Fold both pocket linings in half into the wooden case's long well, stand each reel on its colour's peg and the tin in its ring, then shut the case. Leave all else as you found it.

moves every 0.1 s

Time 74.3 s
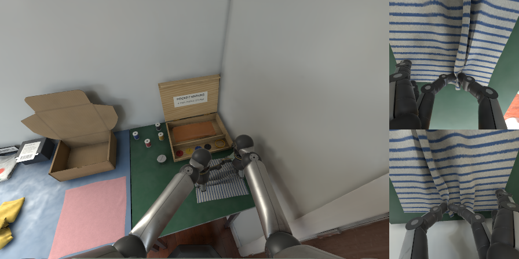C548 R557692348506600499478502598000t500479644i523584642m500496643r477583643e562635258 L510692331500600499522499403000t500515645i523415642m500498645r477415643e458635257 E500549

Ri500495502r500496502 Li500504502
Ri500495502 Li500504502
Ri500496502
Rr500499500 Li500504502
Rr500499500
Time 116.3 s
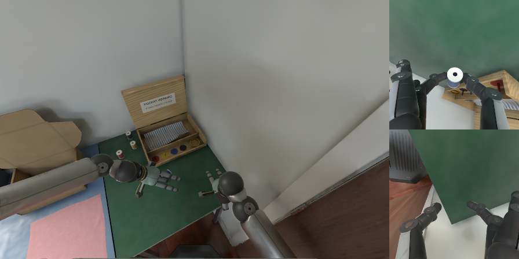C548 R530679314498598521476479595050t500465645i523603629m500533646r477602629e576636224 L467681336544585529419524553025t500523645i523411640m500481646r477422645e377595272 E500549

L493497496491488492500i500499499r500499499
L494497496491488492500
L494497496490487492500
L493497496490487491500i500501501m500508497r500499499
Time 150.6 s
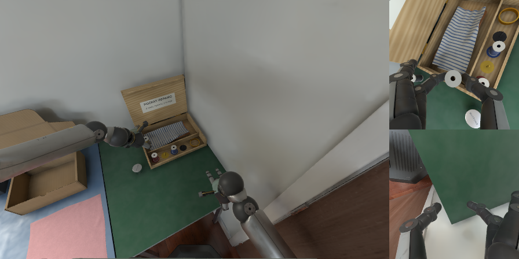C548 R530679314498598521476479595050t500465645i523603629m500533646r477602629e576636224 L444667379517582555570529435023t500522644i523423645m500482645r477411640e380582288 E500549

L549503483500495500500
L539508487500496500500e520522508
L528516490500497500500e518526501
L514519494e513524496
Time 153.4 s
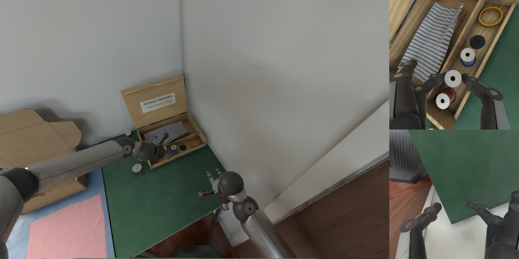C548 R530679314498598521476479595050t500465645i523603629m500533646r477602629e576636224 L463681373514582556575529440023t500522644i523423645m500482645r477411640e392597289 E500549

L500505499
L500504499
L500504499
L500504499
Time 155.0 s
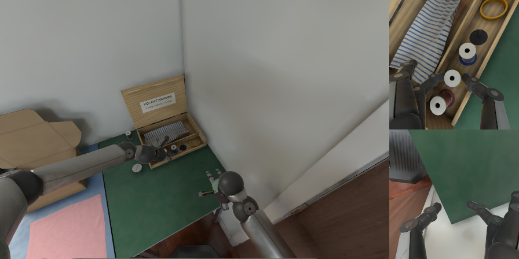C548 R530679314498598521476479595050t500465645i523603629m500533646r477602629e576636224 L463686373514582556575529440028t500524644i523423645m500479646r477411640e393599289 E500549

L500486499500499500500t500501500m500500499e497493503
L499480500t500505500i500498499m500496500r500499499
L496476501500498499500t500508500i500488494m500491500r500493495
L488476502499494497500t500508501i500483491m500492501r500490492e492498493
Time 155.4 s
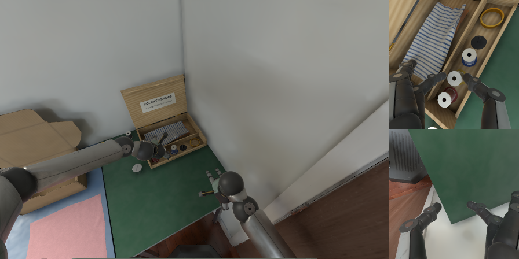C548 R530679314498598521476479595050t500465645i523603629m500533646r477602629e576636224 L461678373513582556576528441035t500528644i523419644m500475646r477409639e390596289 E500549

L479478505499490496500t500504501i500484490m500495501e492505486
L470482507498486494500t500501501i500487491e493509483
L466485508498484493500i500491493r500497497e494510483
L464487510498484493500i500494495e497511484
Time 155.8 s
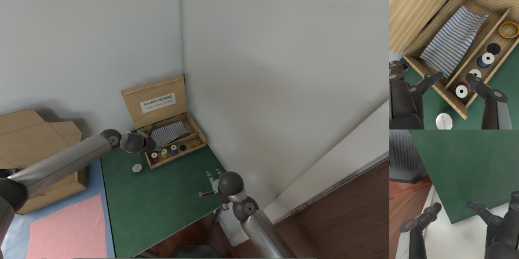C548 R530679314498598521476479595050t500465645i523603629m500533646r477602629e576636224 L450671376509582556588520457044t500532645i523401632m500470647r477405636e387599282 E500549

L463490511498483493500i500497497e500512486
L462494512498483493500e503513489
L463499512498484493500i500497497r500495496e506515491
L463501513498484493500i500497498e510515493
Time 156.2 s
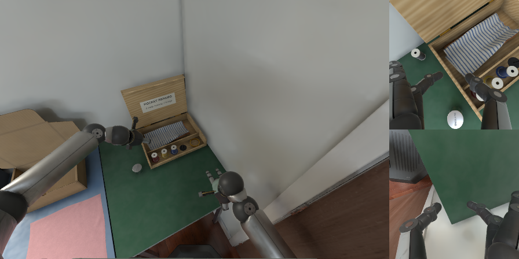C548 R530679314498598521476479595050t500465645i523603629m500533646r477602629e576636224 L433668382505583555598508479043t500531645i523401632m500470647r477406636e388605277 E500549

L462501514498483493500e513515496
L463501514499483494500i500497497r500496497e514514499
L463502514499483494500r500496497e516513502
L465504515498484494500i500499499r500496497e519512506
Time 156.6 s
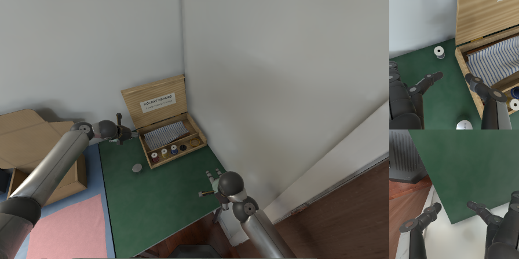C548 R530679314498598521476479595050t500465645i523603629m500533646r477602629e576636224 L416670388500585553600497505043t500531645i523398629m500470647r477401633e393611275 E500549

L470505516498486495500r500496496e521509511
L480508520499490496500r500497497e523507515
L489512522500493497500e523503519
L495514523500494499500e520497522
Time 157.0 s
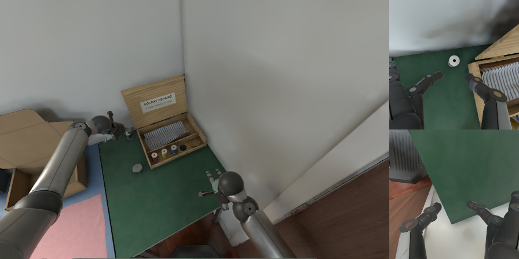C548 R530679314498598521476479595050t500465645i523603629m500533646r477602629e576636224 L407674397499586550597489521043t500531645i523397629m500470647r477398629e403614282 E500549

L497512522500495500500
L499509517501497500500
L499505511
hold
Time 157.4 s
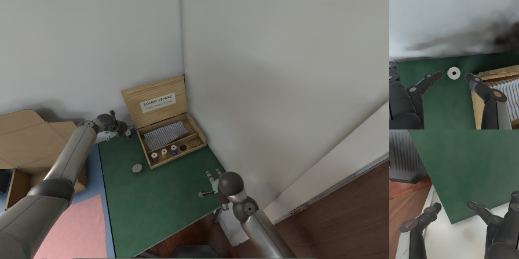C548 R530679314498598521476479595050t500465645i523603629m500533646r477602629e576636223 L405680404497586550596489525043t500531645i523397629m500470647r477397629e408611289 E500549

L500498501
L501498500500499500500
hold
L501499499500500500500
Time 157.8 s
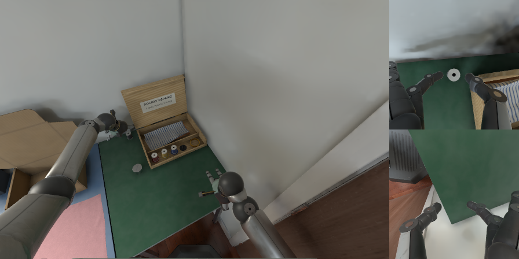C548 R530679314498598521476479595050t500465645i523603629m500533646r477602629e576636224 L405680405497586550596489526043t500531645i523397629m500470647r477397629e408611290 E500549

L501500499
L500502500
L501506501
L502508501
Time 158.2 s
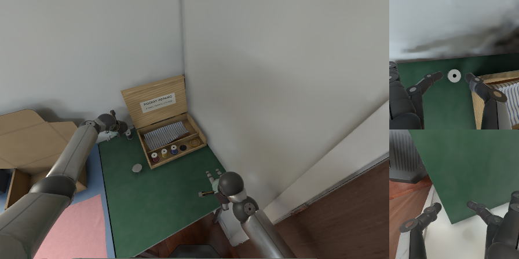C548 R530679314498598521476479595050t500465645i523603629m500533646r477602629e576636224 L405681405497586550596488526043t500531645i523397629m500470647r477397629e409610290 E500549

L502509501
L501509501
L501509500
L500507499
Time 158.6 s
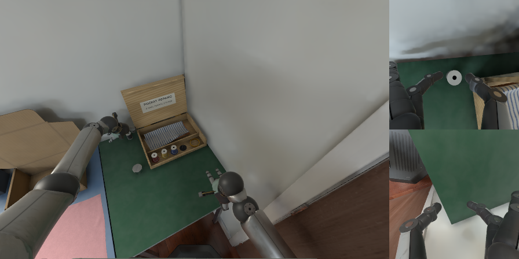C548 R530679314498598521476479595050t500465645i523603629m500533646r477602629e576636224 L405686406497586550596488526043t500531645i523397629m500470647r477397629e411610292 E500549

L501505498
L501503498
hold
L501499499
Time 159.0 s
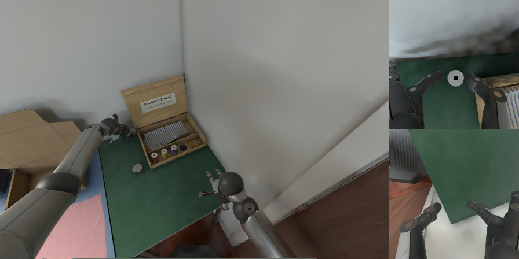C548 R530679314498598521476479595050t500465645i523603629m500533646r477602629e576636224 L405688406497586550596488526043t500531645i523397629m500470647r477397629e411610292 E500549

L501499499499500500500
hold
L501498499500500500500
Lt500498500m500502500
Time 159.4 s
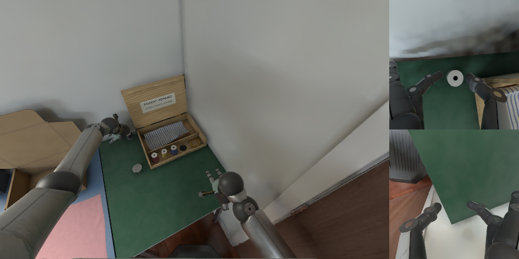C548 R530679314498598521476479595050t500465645i523603629m500533646r477602629e576636224 L406688406497587550596489526043t500531645i523397629m500470647r477397629e412609293 E500549

Lt500495500m500505500
Lt500495500
Lt500495500m500505500
Lt500495500m500505500
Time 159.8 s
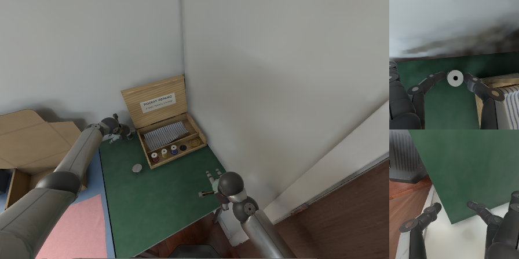C548 R530679314498598521476479595050t500465645i523603629m500533646r477602629e576636224 L406688406497587550596489526033t500526645i523397629m500476647r477397629e412609293 E500549

Lt500495500m500505500
Lt500496499m500505499
Lt500487496i500504504m500519493r500504504
Lt500481493i500506505m500527488r500506505
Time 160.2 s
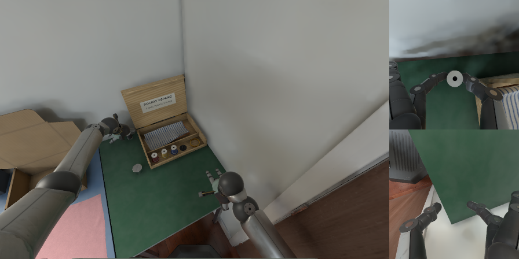C548 R530679314498598521476479595050t500465645i523603629m500533646r477602629e576636224 L406688406497587550596489526024t500522644i523399630m500480646r477399630e412609293 E500549

Lt500487496i500506505m500519493r500506505
Li500506505r500506505
Lt500489496i500506505m500517494r500506505
Li500507505m500516494r500507505
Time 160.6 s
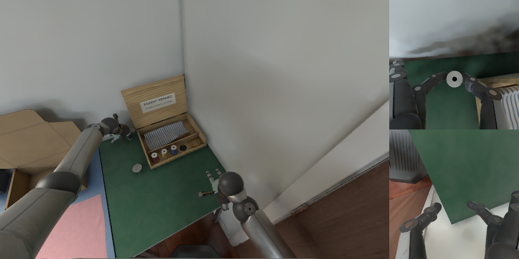C548 R530679314498598521476479595050t500465645i523603629m500533646r477602629e576636224 L406688406497587550596489526024t500521644i523406636m500480646r477406637e412609293 E500549

Lt500490497i500506504r500506504
Lm500516495
Li500505503r500505503
L501498498
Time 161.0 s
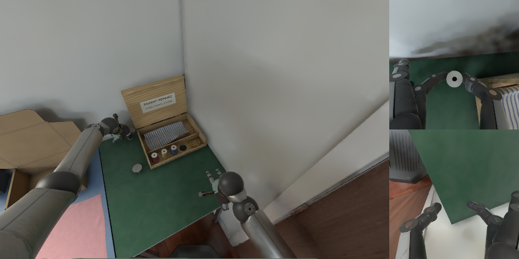C548 R530679314498598521476479595050t500465645i523603629m500533646r477602629e576636224 L406688406497587550596489526024t500521644i523412641m500480646r477412641e412609293 E500549

Li500505503r500505503
L500497498t500491497i500504502m500515494
L501494499m500515495r500503501
L501490498i500502501m500514495r500502501
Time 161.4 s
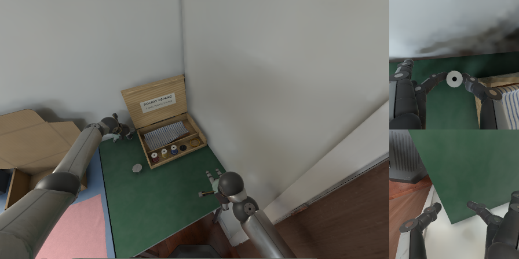C548 R530679314498598521476479595050t500465645i523603629m500533646r477602629e576636224 L406687406497587550596489526024t500521644i523417643m500480646r477417643e411610292 E500549

L502483496i500503501r500502501
L502477492r500503501
L504472487
L507471482t500490497i500503501m500516494
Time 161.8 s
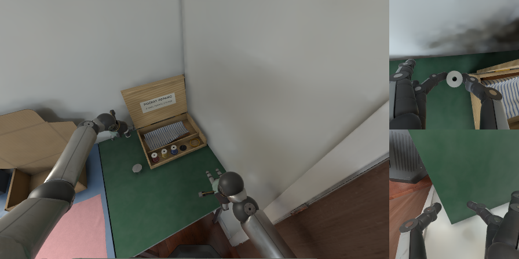C548 R530679314498598521476479595050t500465645i523603629m500533646r477602629e576636224 L407677402497587550596489526024t500521644i523420644m500480646r477420644e408612287 E500549

L511471478t500489496m500518493r500502501e502516481
L514472477500498500500e513522481
L522478477500495500500e525525481
L531484479500492500500e531524482
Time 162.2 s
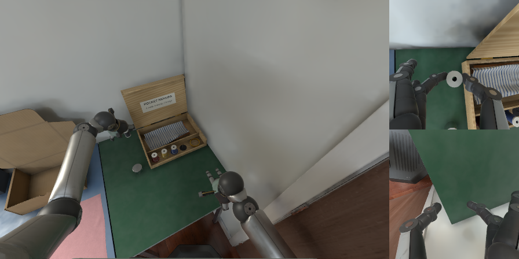C548 R530679314498598521476479595050t500465645i523603629m500533646r477602629e576636224 L414666392494586550595489530023t500521644i523422645m500480646r477422645e413621278 E500549

L540490480500489500500e533521482
L544493482500488500500e525516485
L547496486500487500500e515509491
L548498490500487500500e508502500
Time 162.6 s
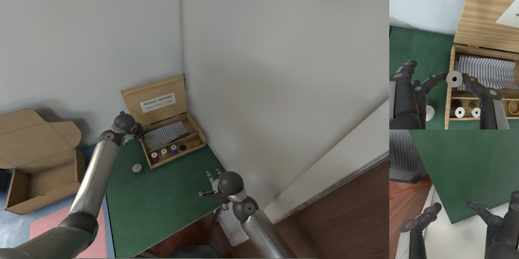C548 R530679314498598521476479595050t500465645i523603629m500533646r477602629e576636224 L432664386485587548587488547023t500521644i523422645m500480646r477422645e423629271 E500549

L549500494499487500500e504496510
L550501498500487500500e506493519
L550501500500488500500e510490524
L548501500500488500500e516488528
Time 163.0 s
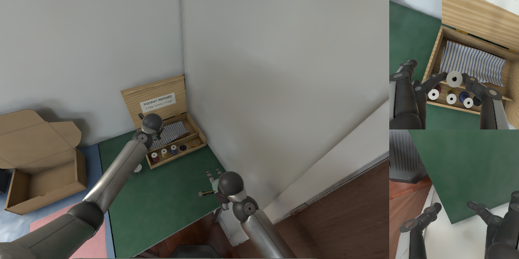C548 R530679314498598521476479595050t500465645i523603629m500533646r477602629e576636224 L453664385477587544577489563023t500521644i523422645m500480646r477422645e426626277 E500549

L549500500500487500500e524487530
L548501499500488500500e529486530
L548500500500488500500e536484529
L548501500500488500500e545482526
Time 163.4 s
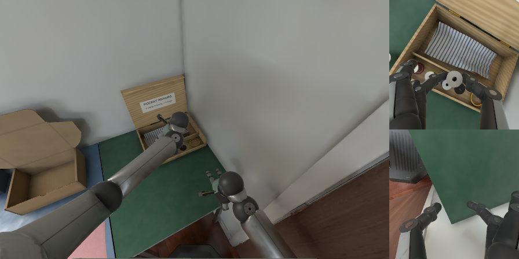C548 R530679314498598521476479595050t500465645i523603629m500533646r477602629e576636224 L474665385469587539564489576023t500521644i523422645m500480646r477422645e438620290 E500549

L543504500500489500500e548484520
L535508500500491500500e545487512
L523514500500494500500e537492503
L511518500e528496497
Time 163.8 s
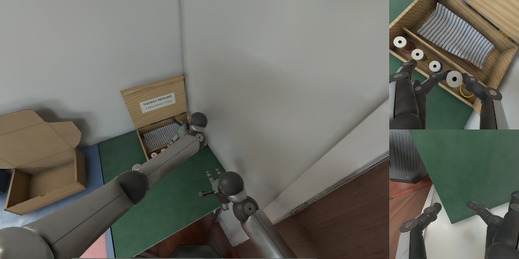C548 R530679314497598521476479595050t500465645i523603629m500533646r477602629e575636224 L487670385464587535554489583023t500521644i523422645m500480646r477422645e456614295 E500549

L503518499
L501513499
L500507499
L500504499
